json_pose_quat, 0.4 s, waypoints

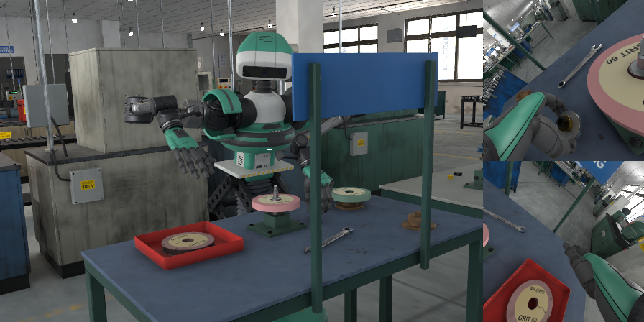R 438 -546 212, 0 1 -100, 100 1 0, 29, tips 55 104 75, 27 144 97, 4 153 102, -17 142 101, -39 121 88. L 464 -100 47, -1 -1 -100, -100 0 1, 51, tips 15 -12 124, 24 -79 125, 6 -77 125, -9 -40 58, -21 -39 53. Base. Camera 1604 -1161 475, -82 55 -17, 56 82 -4
{"right": {"position": [0.438, -0.546, 0.212], "rotation": [0.003, -0.702, -0.712, -0.003], "gripper": 0.029, "thumb": [0.055, 0.104, 0.075], "index": [0.027, 0.144, 0.097], "middle": [0.004, 0.153, 0.102], "ring": [-0.017, 0.142, 0.101], "little": [-0.039, 0.121, 0.088]}, "left": {"position": [0.464, -0.100, 0.047], "rotation": [0.006, 0.709, -0.705, 0.002], "gripper": 0.051, "thumb": [0.015, -0.012, 0.124], "index": [0.024, -0.079, 0.125], "middle": [0.006, -0.077, 0.125], "ring": [-0.009, -0.040, 0.058], "little": [-0.021, -0.039, 0.053]}, "base": [0.000, 0.000, 0.000]}

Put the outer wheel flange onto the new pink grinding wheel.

{"right": {"index": [0.027, 0.144, 0.096], "ring": [-0.017, 0.145, 0.097], "little": [-0.040, 0.123, 0.085]}, "left": {"position": [0.464, -0.103, 0.142], "gripper": 0.037, "thumb": [0.016, -0.026, 0.123], "index": [0.023, -0.072, 0.125], "middle": [0.006, -0.070, 0.124], "ring": [-0.010, -0.042, 0.056], "little": [-0.021, -0.040, 0.052]}}
